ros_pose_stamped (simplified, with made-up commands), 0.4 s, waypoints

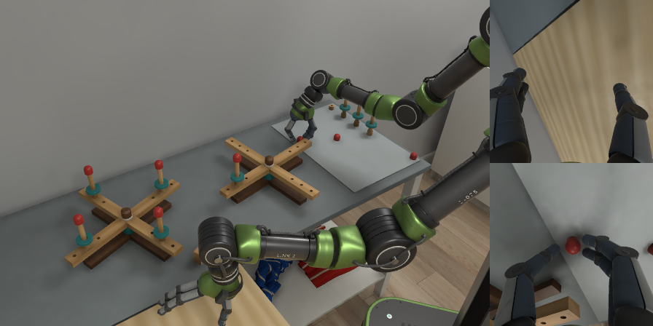R 604 -426 29, 0 0 -100, -84 -55 0, 33, tips 0 -26 145, 12 24 146, -12 24 146. L 673 471 135, 49 20 -85, -78 -33 -53, 126, tips 0 75 145, 12 -74 147, -12 -74 147. Base. Camera 398 1017 1033, 22 -76 -62, -96 -29 1
right_pose: {position: {x: 0.6039, y: -0.4265, z: 0.0291}, orientation: {x: 0.880, y: -0.476, z: -0.002, w: 0.000}}
right_gripper: {position: 0.0328}
right_thumb: {thumb_x: 0.0000, thumb_y: -0.0258, thumb_z: 0.1452}
right_index: {index_x: 0.0115, index_y: 0.0242, index_z: 0.1463}
right_middle: {middle_x: -0.0115, middle_y: 0.0240, middle_z: 0.1463}
left_pose: {position: {x: 0.6731, y: 0.4714, z: 0.1352}, orientation: {x: -0.801, y: 0.533, z: -0.152, w: 0.229}}
left_gripper: {position: 0.1261}
left_thumb: {thumb_x: 0.0000, thumb_y: 0.0752, thumb_z: 0.1454}
left_index: {index_x: 0.0115, index_y: -0.0741, index_z: 0.1465}
left_middle: {middle_x: -0.0115, middle_y: -0.0741, middle_z: 0.1465}
base: {forward: 0.0000, left: 0.0000, turn_left: 0.000}

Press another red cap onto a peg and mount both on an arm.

right_pose: {position: {x: 0.6038, y: -0.4265, z: 0.0274}, orientation: {x: 0.879, y: -0.476, z: -0.001, w: 0.000}}
right_gripper: {position: 0.0179}
right_thumb: {thumb_x: 0.0000, thumb_y: -0.0163, thumb_z: 0.1452}
right_index: {index_x: 0.0115, index_y: 0.0147, index_z: 0.1463}
right_middle: {middle_x: -0.0115, middle_y: 0.0145, middle_z: 0.1463}
left_pose: {position: {x: 0.6729, y: 0.4717, z: 0.1352}, orientation: {x: -0.801, y: 0.532, z: -0.152, w: 0.229}}
base: {forward: 0.0000, left: -0.0001, turn_left: 0.000}
